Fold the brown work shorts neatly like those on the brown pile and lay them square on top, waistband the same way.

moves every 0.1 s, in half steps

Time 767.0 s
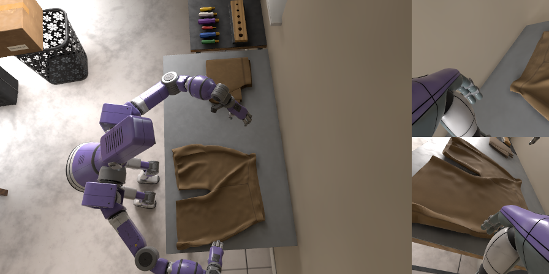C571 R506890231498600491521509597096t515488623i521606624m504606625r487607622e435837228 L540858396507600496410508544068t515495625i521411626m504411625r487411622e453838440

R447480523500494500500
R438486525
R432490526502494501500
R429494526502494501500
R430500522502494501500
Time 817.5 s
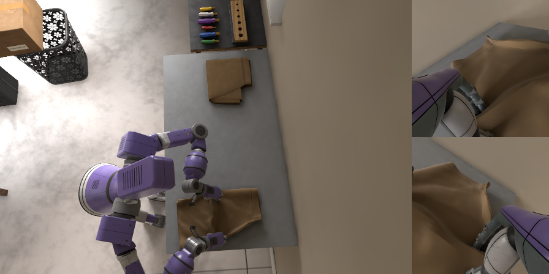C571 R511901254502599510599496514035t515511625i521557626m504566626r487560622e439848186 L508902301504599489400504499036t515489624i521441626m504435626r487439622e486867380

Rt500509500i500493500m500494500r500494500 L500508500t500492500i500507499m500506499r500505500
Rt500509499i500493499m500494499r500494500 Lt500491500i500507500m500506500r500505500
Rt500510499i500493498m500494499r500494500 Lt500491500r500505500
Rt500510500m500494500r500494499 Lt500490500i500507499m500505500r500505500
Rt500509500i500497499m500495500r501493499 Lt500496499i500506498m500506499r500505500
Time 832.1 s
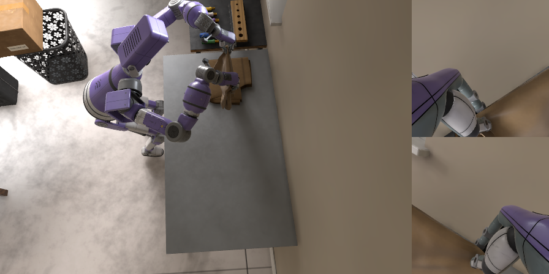C571 R529827435513599512598486511002t515531624i521548625m505549625r487549623e466815366 L527827483514598489401514502001t517469624i521452625m504454625r487452622e460818546

B496524505
B496522504
B496521504
B497519504
B497517504
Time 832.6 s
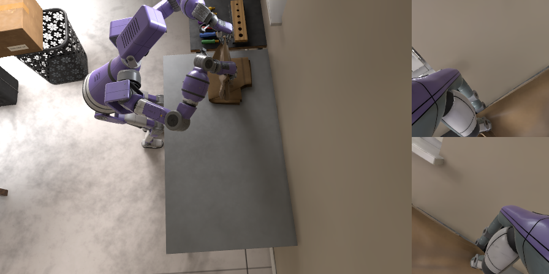C571 R527827449513598512598486512002t515531624i521548625m505549625r487549623e465815379 L524827497514598489401514501001t517469624i521452625m504454625r487452622e456818558

B498515503
B498513502
B498511502
B499509502
B499507501
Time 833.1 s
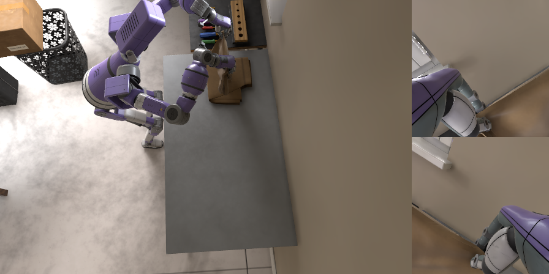C571 R526827457512598512598486513002t515531624i521548625m505549625r487549623e465815386 L522827505514598489401514500001t517469624i521452625m504454625r487452622e454818566

B499504501
hold
hold
hold
hold
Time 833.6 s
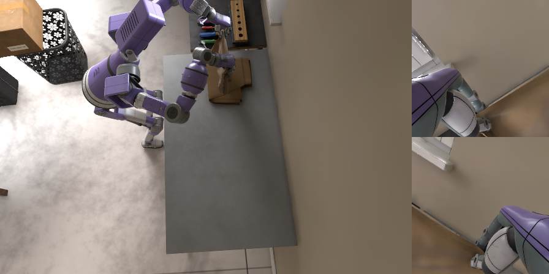C571 R525827458512598512598486513002t515531624i521548625m505549625r487549623e465815388 L522827506514598489401514500001t517469624i521452625m504454625r487452622e453818567

hold
hold
hold
hold
hold
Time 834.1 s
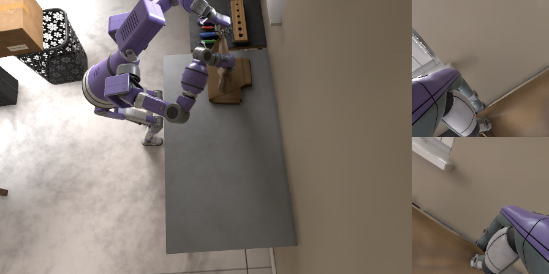C571 R525827458512598512598486513002t515531624i521548625m505549625r487549623e465815388 L522827506514598489401514500001t517469624i521452625m504454625r487452622e453818567

hold
R503500500501500496500 L503500500501500496500
R507500500500500490500 L507498500500500490500
R512498501501500486500 L510498503501500486500
R513498503503500482500 L513498503499500482500
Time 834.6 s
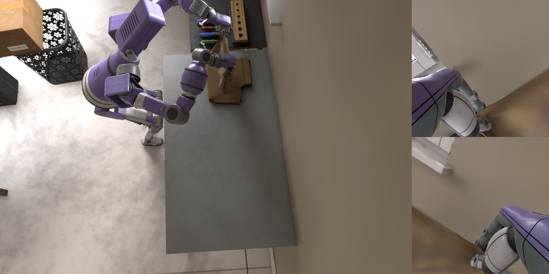C571 R528827459520597513597478513002t515531624i521548625m505549625r487549623e464816387 L524827506522597490402522500001t517469624i521452625m504454625r487452622e453819568

R516498502504500478500 L516500502499500479500
R517498501503498477500 L518498503500500477500
R519500502503498477500 L518498503501500476500
R519500502504500475500 L519498502501500476500
R519500502504500475500 L519498502500500474500
